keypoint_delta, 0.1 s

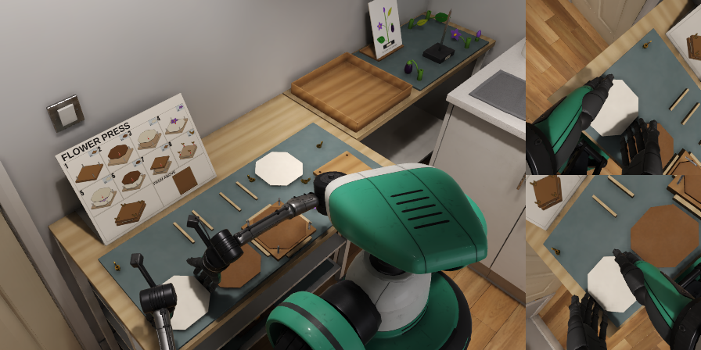R -213 1087 665, -71 58 -40, 19 71 68, 30, tips 55 104 74, 27 143 97, 5 155 100, -17 143 100, -40 121 88. L -218 1089 659, 44 59 68, 70 -70 16, 31, tips 56 -104 74, 27 -143 97, 5 -156 98, -18 -148 94, -39 -119 90. Base. Camera 1173, 0 71 70, 100 0 0

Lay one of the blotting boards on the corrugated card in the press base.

R498501498499496500496492493t500500500i500500500m499498502r499503496l500502497 L502501503499496500507492503t500500500i500500500m499504504r500503504l499498497 B500500500
